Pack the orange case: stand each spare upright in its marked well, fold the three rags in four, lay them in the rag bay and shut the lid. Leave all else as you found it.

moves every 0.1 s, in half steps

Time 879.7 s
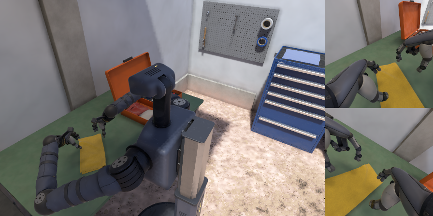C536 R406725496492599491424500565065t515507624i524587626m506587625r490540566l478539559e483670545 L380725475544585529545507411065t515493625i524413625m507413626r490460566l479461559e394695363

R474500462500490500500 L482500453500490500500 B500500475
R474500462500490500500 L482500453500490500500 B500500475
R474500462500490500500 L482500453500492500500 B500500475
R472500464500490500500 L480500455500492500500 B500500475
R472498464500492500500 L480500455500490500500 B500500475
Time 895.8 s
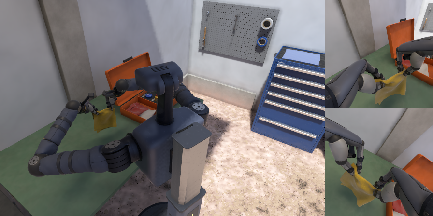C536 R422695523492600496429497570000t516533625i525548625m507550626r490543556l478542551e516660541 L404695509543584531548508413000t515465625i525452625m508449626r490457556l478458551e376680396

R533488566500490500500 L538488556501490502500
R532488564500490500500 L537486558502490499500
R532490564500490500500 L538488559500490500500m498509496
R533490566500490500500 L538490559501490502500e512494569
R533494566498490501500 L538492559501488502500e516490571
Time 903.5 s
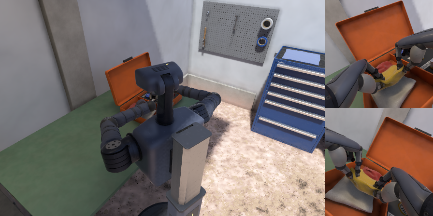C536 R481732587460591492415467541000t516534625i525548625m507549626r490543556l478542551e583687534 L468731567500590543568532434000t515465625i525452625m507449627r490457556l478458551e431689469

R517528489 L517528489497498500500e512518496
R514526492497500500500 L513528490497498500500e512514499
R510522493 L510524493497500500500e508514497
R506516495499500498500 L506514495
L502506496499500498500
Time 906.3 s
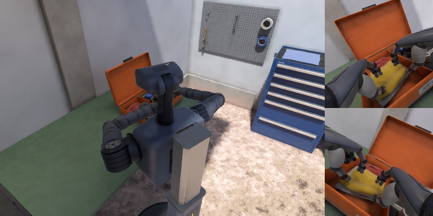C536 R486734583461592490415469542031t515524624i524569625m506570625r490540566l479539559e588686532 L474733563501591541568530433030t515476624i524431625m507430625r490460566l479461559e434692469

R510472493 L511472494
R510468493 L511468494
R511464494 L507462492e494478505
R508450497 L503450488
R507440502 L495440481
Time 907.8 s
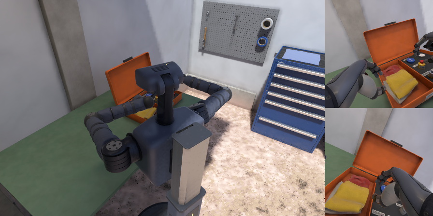C536 R491704588457590502427464559031t515524624i524569625m506570625r490540566l479539559e596674529 L467704544507586550576528441030t515476624i524431625m507430625r490460566l479461559e414677464

hold
R500498500
hold
hold
R494492502t500496500i500505500m500504500
R490482507503500500500t500492500i500508500m500508500
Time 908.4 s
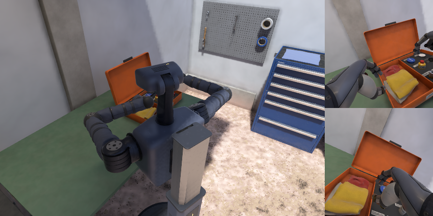C536 R491703588456590502428464559035t515522624i524572626m506572625r490540566l479539559e596674529 L467704543507586550576528441030t515476624i524431625m507430625r490460566l479461559e413676464

R483470513507500500500
R478460517510502500500
R470446523513502500500
R464436528516502501500e467492523
R459428532517502502500e460490526
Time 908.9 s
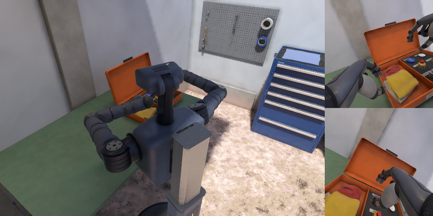C536 R483690595456589513429457555046t515516624i524577625m506578625r490540566l479539559e589674534 L467704543507586550576528441030t515476624i524431625m507430625r490460566l479461559e413677464

R457424533517502502500e451498528
R454428535518500501500e442498529
R450432541518500501500e438488530
R446436544517500499500e428488530
R441444545518498497500e419486529
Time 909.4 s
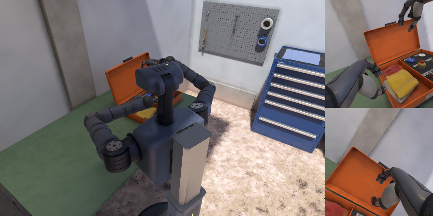C536 R472673605456586525429449549046t515516624i524577625m506578625r490540566l479539559e573672542 L467704543507586550576528441030t515476624i524431625m507430625r490460566l479461559e413677464

R443448544515498496500e424478523
R448454540515500496500
R455460537513500497500
R460466530512498499500
R470472526510498500500
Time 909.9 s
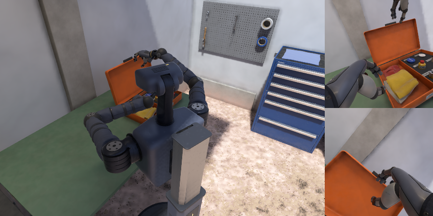C536 R457660616458584535426446540046t515516624i524577625m506578625r490540566l479539559e554666546 L467704543507586550576528441030t515476624i524431625m507430625r490460566l479461559e413677464

R475476520507500500500
R483484513504500499500
R489488509504500499500
hold
hold
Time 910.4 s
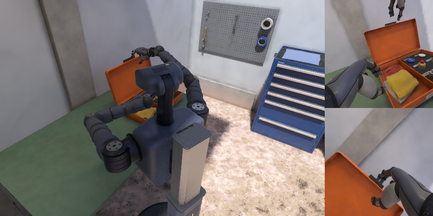C536 R454657619458583538426445539046t515516624i524577625m506578625r490540566l479539559e548664547 L467704543507586550576528441030t515476624i524431625m507430625r490460566l479461559e413677464

R500500500
hold
R500500500
R506500501 B500500501
R510500503500502500500 L498500497 B500500504
R512500503 L492500496502498499500 B500500508
R512500503500502500500 L488500494502496499500 B500500512
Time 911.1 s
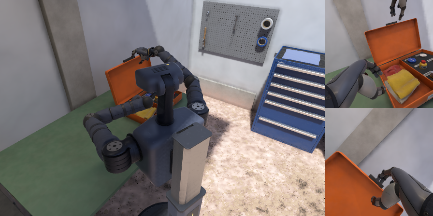C536 R454657619458583538426445538046t515516624i524577625m506578625r490540566l479539559e548664547 L465704542506586550577528442030t515476624i524431625m507430625r490460566l479461559e412677462

R515500503500502500500 L485500494 B500500515
R525500506500504500500 L486498495500498500500 B500500517
R537498509500506500500 L489498496500498500500 B500500518
R547498512500506500500 L494500495500498500500 B500500520
R551500514500506500500 L495500496 B500500522
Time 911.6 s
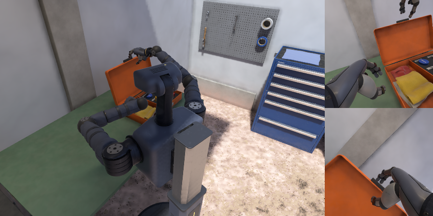C536 R449657618457583537425445537046t515516624i524577625m506578625r490540566l479539559e545665549 L454704538502586551581528449030t515476624i524431625m507430625r490460566l479461559e408677454

R552500515500508500500 L492500496500498500500 B500500523
R556500517500508500500 B500500523
R561500516500508500500 L496500498 B500500523
R563500517500510500500e548498496 B500500522
R562498518500510500500e548492496 B500500521
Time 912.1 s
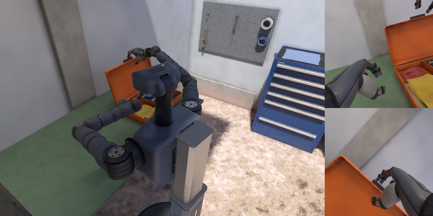C536 R447657617457582537425445536046t515516624i524577625m506578625r490540566l479539559e545666551 L443704532497586551586528457030t515476624i524431625m507430625r490460566l479461559e404677445

R561498516500508500500e545500493 L503500500 B500500520
R558500516499508498500e539502495 L504500502 B500500518
R552500515499508498500 L505498504500502500500 B500500515
R549500515500506500500 L509498505 B500500512
R543500513500506500500 L511500504500502500500 B500500510
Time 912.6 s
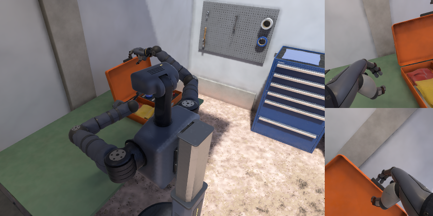C536 R449657618457583537425445537046t515516624i524577625m506578625r490540566l479539559e547666552 L437704528495586551588528462030t515476624i524431625m507430625r490460566l479461559e403677439

R536500510 L512500506500502500500 B500500507
R526500508500504500500 L510500507500504500500e505492506
R522498506 L510500507
R518498504500502500500 L509500505500502500500
R512500503 L505500504
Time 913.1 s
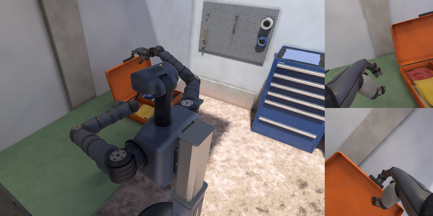C536 R454657619458583538426445538046t515516624i524577625m506578625r490540566l479539559e551666551 L438704529495586551588528461030t515476624i524431625m507430625r490460566l479461559e404677439

R507500502500502500500 L502500503
hold
hold
hold
R494502505t500496500i500504500m500504500
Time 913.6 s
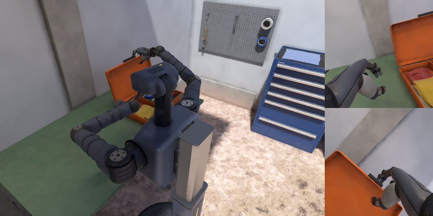C536 R455657620459583538426445539047t515516624i524577625m506578625r490540566l479539559e551666551 L439704529495586551588528461030t515476624i524431625m507430625r490460566l479461559e405677439

R483504511
R474506515
R472508519
R470508520499500498500
R470508520
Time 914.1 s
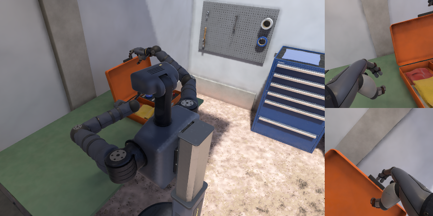C536 R448659625459583537426446539054t515512624i524581625m506581625r490540566l479539559e543666553 L439704529495586551588528461030t515476624i524431625m507430625r490460566l479461559e405677439

R470508520
R470510520
R469510519
R469508519
R470508520
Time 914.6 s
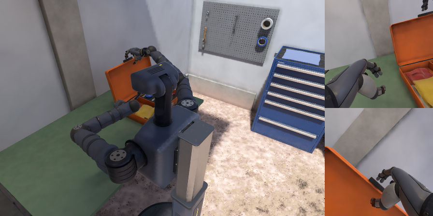C536 R440662630459583537426446539054t515512624i524581625m506581625r490540566l479539559e532665553 L439704529495586551588528461030t515476624i524431625m507430625r490460566l479461559e405677439

R470508520
R470512520
R471516518
R481520512
R494524505
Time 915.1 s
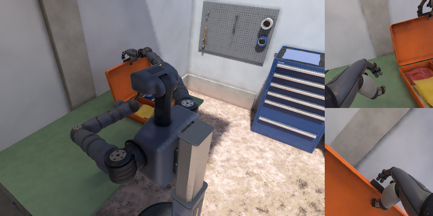C536 R433666634459583537426446539054t515512624i524581625m506581625r490540566l479539559e521664552 L439704529495586551588528461030t515476624i524431625m507430625r490460566l479461559e405677439

R504522499
R505516496
R503508498
hold
hold
hold
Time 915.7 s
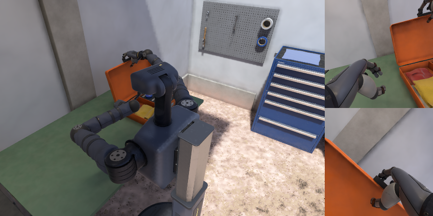C536 R434669634459583537426446539054t515512624i524581625m506581625r490540566l479539559e523667552 L439704529495586551588528461030t515476624i524431625m507430625r490460566l479461559e405677439

R503496498496500495500t500505500i500496500m500496500
R505492494495500491500t500506500i500495500m500495500
R508486491495500491500t500506500i500495500m500495500
R513486487497502492500t500504500i500499500m500495500
R517486487495502494500i500498500m500499500
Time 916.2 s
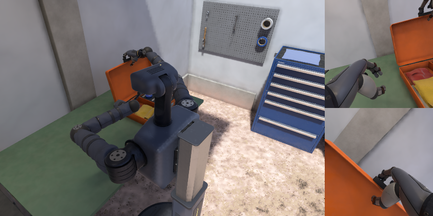C536 R436668632464587535423452542042t515519624i524577626m506575625r490540566l479539559e523664552 L439704529495586551588528461030t515476624i524431625m507430625r490460566l479461559e405677439

R517484487494502492500t501506499i500496499m500499499r500500497l500501498
R517484487494502489500t501507499i499495499m500498499l501500497
R517486487494502489500t501508499i499493499m500495499r500500497l501501497
R519486485494504489500t500506499r500500497l501501497e514480499
R523488485494504489500t499494501i501501501m500501501r500500502l500500502
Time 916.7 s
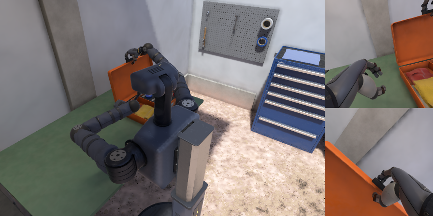C536 R441664629473591531420461546028t516528623i523571625m506571624r490540562l479540556e526660553 L439704529495586551588528461030t515476624i524431625m507430625r490460566l479461559e405677439

R525488483493502490500r500500504l500500502
R524490482493502490500i501503501
R522490483493502490500i500501500l500500502
R522492483494502489500
R521492484494502489500
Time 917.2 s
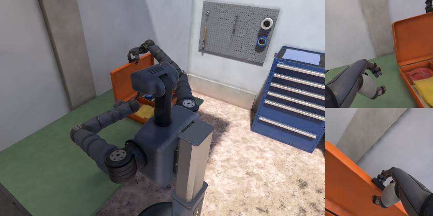C536 R447662624482595526418471550040t515520624i524575626m506575626r490540566l479539559e529657553 L439704529495586551588528460030t515476624i524431625m507430625r490460566l479461559e405677439

R519492485494504492500i500499500
R517494487494502492500
R516496488494502492500m500499500
R513496490495502494500
R510496493496502495500i500499499m500498499
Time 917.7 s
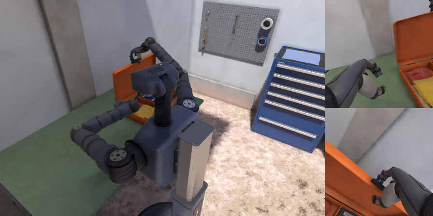C536 R452661621490597521418480553039t515520624i524574626m506574626r490540566l479539559e530655552 L439704529495586551588528461030t515476624i524431625m507430625r490460566l479461559e405677439

R506498495
hold
hold
hold
R499498498t500505500i500496500m500501500
R500496497499500498500
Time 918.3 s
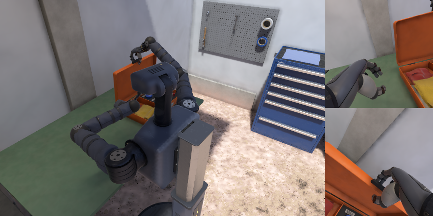C536 R453661621491598520418481554035t515523624i524572625m506574625r490540566l479539559e530655552 L439704529495586551588528461030t515476624i524431625m507430625r490460566l479461559e405677439

Rt500505500i500499500
Rt500504500i500502500
R500496500499500498500t500504500
Rt500504500
R499498498t500504500
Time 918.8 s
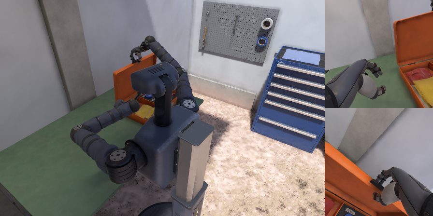C536 R453660621492598519417483554030t515529624i524573625m506574625r490540566l479539559e529654552 L439704529495586551588528461030t515476624i524431625m507430625r490460566l479461559e405677439

Rt500504500
Rt500503500
Rt500504500
hold
Rt500504500
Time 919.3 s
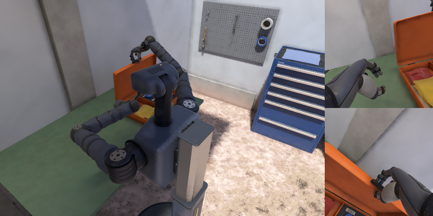C536 R453660620492598519417483554024t515535624i524574625m506574625r490540566l479539559e529654552 L439704529495586551588528461030t515476624i524431625m507430625r490460566l479461559e405677439

Rt500503500
Rt500504500
Rt500504500
hold
Rt500504500
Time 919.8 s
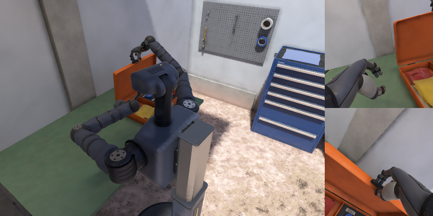C536 R453660620492598519417483554019t515540624i524574625m506574625r490540566l479539559e529654552 L439704529495586551588528461030t515476624i524431625m507430625r490460566l479461559e405677439

Rt500501500
Rt500505498i499497500m500497500r500500499
Rt501510496i499493499m500494499r500500497l500500498
Rt501515494i499491499m500491498l501500497
Rt501511495i499493499r500500497
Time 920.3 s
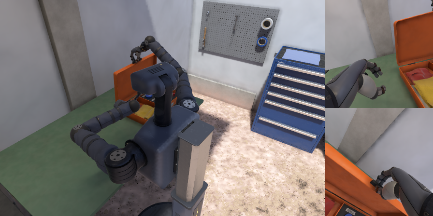C536 R453660620492598519417483554005t516549622i523569625m507569624r490540563l479539557e529654552 L439704529495586551588528461030t515476624i524431625m507430625r490460566l479461559e405677439

R502498499t501509496i499494499m499495499r500500497l501501498
R506498495501502502500r500500497l500500498
R511500491502502503500m500495498r500500497l500500498
R517500489504500505500t501509496r500500497l500500498
R520502487505500506500l500501498
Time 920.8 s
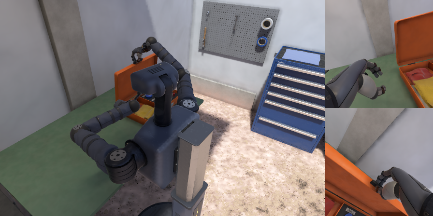C536 R455660619490597521418480554005t516549622i523568625m507568624r490540559l479540554e533656553 L439704529495586551588528460030t515476624i524431625m507430625r490460566l479461559e405677439

R525502483506500508500
R531504481507500510500i500494499r500501498l500501498
R536506478507500512500
R540508474508500514500
R542510473508500514500t501510496m499495499r500501499l500501499
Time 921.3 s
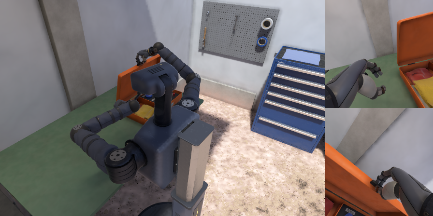C536 R464662613480594529421467552005t516549622i524568625m507568624r490541557l478541551e551662551 L439704529495586551588528460030t515476624i524431625m507430625r490460566l479461559e405677439

R540512474508500514500
R539514475508500514500
R539516475508500514500i499493498m500494498r499502499
R539518475508500514500
R539518475508500514500
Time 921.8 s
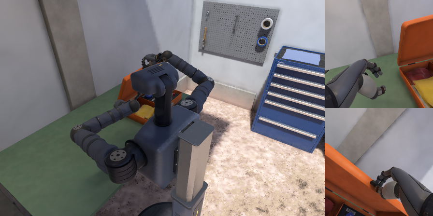C536 R473666607468588536426453549004t516548622i524568625m506568624r490543555l478542551e571664544 L439704529495586551588528460030t515476624i524431625m507430625r490460566l479461559e405677439

R539520475508500514500
R537522476508500514500
R537522476508500514500
R537524479508500514500
R535524480508500514500
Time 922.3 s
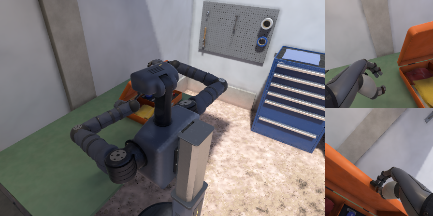C536 R483672600457580543433440544005t516548622i524567625m506568624r490543555l478542551e588661533 L439704529495586551588528460030t515476624i524431625m507430625r490460566l479461559e405677439

R534526479510500513500e544490459
R535528480511500514500e540498460
R535528480509500515500e538510461
R535530480508500514500
R534532482508502514500
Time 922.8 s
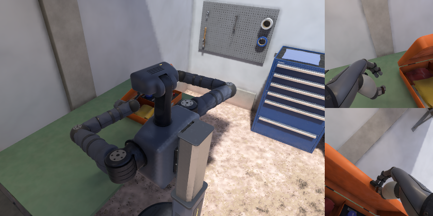C536 R491679595448569549441429538005t516548622i524567625m506568624r490543555l478542551e599662522 L439704529495586551588528460030t515476624i524431625m507430625r490460566l479461559e405677439

R531532481508502514500t500512495i499494499m500495499
R529532482508500514500
R531534484511500514500
R528536484511500514500
R526536485507500512500
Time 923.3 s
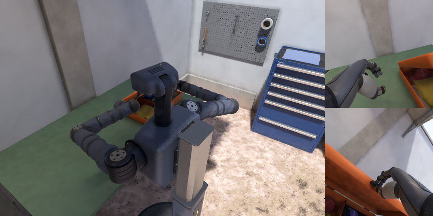C536 R498688590439558555452419532005t516548623i523567625m507567625r490543555l478542551e604683511 L439704529495586551588528460030t515476624i524431625m507430625r490460566l479461559e405677439

R526536485506500511500
R525538486506502511500
R523538487506502511500
R523538487507500510500
R521540489506500508500
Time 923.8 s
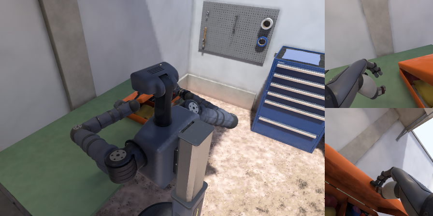C536 R504698586435548558460413527005t516548623i523567625m507567625r490543555l478542551e603701498 L439704529495586551588528461030t515476624i524431625m507430625r490460566l479461559e405677439

R520542487505502509500
R519542488505502509500
R517542489506500511500t501514494
R515540491506500511500
R514538492505500509500
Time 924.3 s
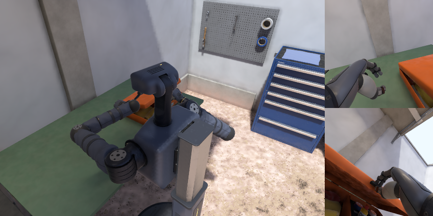C536 R508708583431540561467408524005t516547623i523567625m507567625r490543555l478542551e598715487 L439704529495586551588528461030t515476624i524431625m507430625r490460566l479461559e405677439

R511534494505500506500
R509528495504500505500
R508522497501500504500e494510489
R506516498501500504500e500502497
R504512499e502498499
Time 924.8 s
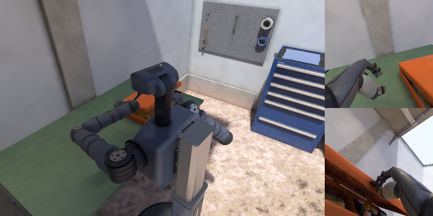C536 R510716582429534562473406521005t516547623i523567625m507567625r490543555l478542551e595719483 L439704529495586551588528461030t515476624i524431625m507430625r490460566l479461559e405677439

Re502498499
R502500499500500500500
hold
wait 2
L500504500
Re505506504 L500512500e500512500
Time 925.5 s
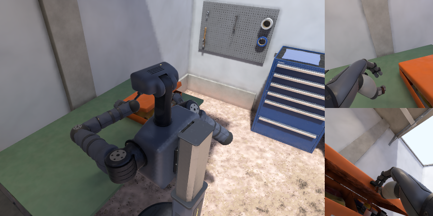C536 R510716582429534562473406520005t516547623i523567625m507567625r490543555l478542551e595719483 L439705529495586551588528461030t515476624i524431625m507430625r490460566l479461559e405677439

R500496500e509512505 L502520499e500522500
Re512516506 L502526499e500528500
Re510518507 L500530500e500532500
Re510522507 L500536500e500538500
Re510524507 L500538500e500540500
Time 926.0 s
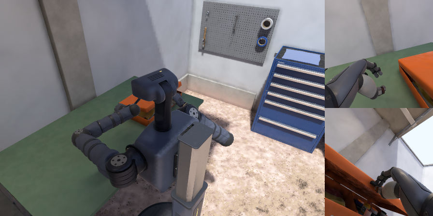C536 R510716582429534562473406520005t516547623i523567625m507567625r490543555l478542551e597724484 L439712529495586551588528460030t515476624i524431625m507430625r490460566l479461559e405685439

R503498500e510524507 L500538500e500540500
Re512524509 L499538498e500538500
Re510522510 L500534497e500534500
Re508518507 L502528499e500530500
R500500500e506512505 L500522500e500524500
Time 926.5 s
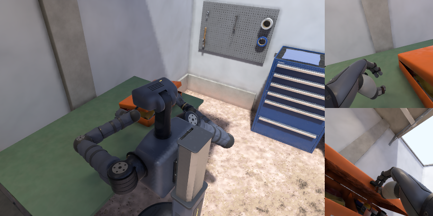C536 R510716582429534562472406520005t516547623i523567625m507567625r490543555l478542551e600730486 L439721529495586551588528461030t515476624i524431625m507430625r490460566l479461559e405694439

Re504508505 L500518500e500516500
Le500508500
hold
hold
R503506500
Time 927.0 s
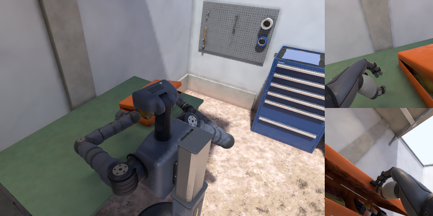C536 R510716582429534562473406520005t516547623i523567625m507567625r490543555l478542551e600731487 L439724529495586551588528461030t515476624i524431625m507430625r490460566l479461559e405697439

R504510499
R505514496501500502500
R505518496
R505522496501500502500
R505522496502500503500t501516493m499496499
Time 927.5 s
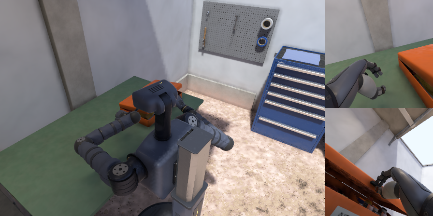C536 R511721581429532562474405519005t516547623i523567625m507567625r490543555l478542551e599733485 L439724529495586551588528461030t515476624i524431625m507430625r490460566l479461559e405697439

R503524498
R503524498501500502500
R503524498502500503500
R503522500
R503520500500502503500
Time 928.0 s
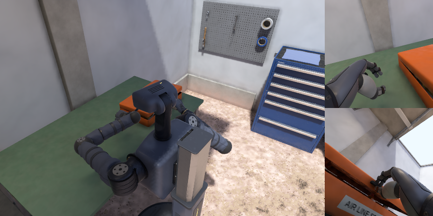C536 R512727581428529563477404517005t516547623i523567625m506567625r490543555l478542551e596737482 L439724529495586551588528460030t515476624i524431625m507430625r490460566l479461559e405697439

R503522500500502503500e499502498
R503522500501500502500e504496502
R501518502e502496503
R501516502500500500500e500500503
R500512500e500500503
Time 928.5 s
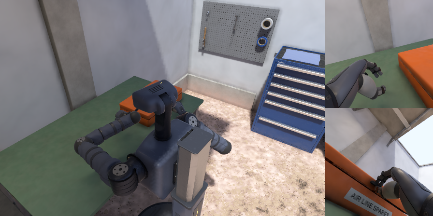C536 R512732580427527563478404517005t516547623i523567625m506567624r490543555l478542551e596738482 L439724529495586551588528461030t515476624i524431625m507430625r490460566l479461559e405697439

R500510500501500502500e500500503
R501508502
hold
R498502501
hold
hold
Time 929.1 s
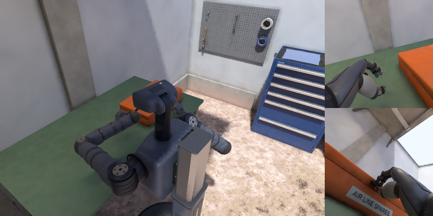C536 R512733580427526563479403516005t516547623i523567625m506567625r490543555l478542551e596738482 L439724529495586551588528461030t515476624i524431625m507430625r490460566l479461559e405697439

Rt500508497i500497500m500498500 Lt500509500i500491500m500491500
Rt500499500i500499500m500499500 Lt500518500i500482500m500483500
Rt500498500i500501500m500501500 Lt500524500i500476500m500477500
Rt500498500i500503500m500503500 Lt500526499i500475499m500475500
Rt500497500i500504500m500504500 Lt500520498i499484499m500481500
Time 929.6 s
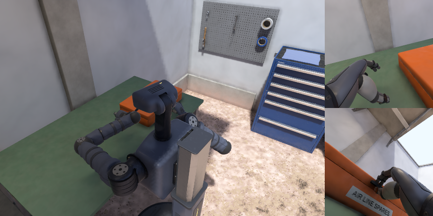C536 R512733581427526563479404516011t516544624i523570625m506570625r490543555l478542551e596738482 L439724529495586551588528461090t515506624i524400625m507400625r490460566l479461559e405697439

R500502500t500487500i500508500m500508500r500499502l500499501
Rt499474501i500518500m500516500r501496504l501497503 Li500496499
Rt499468501i500529499m500522501r500499505l501497504
R498498501t500468500i500539495m500525500r500499503l501499505
Rt500473500i500525497m500520500r500501505l500500504
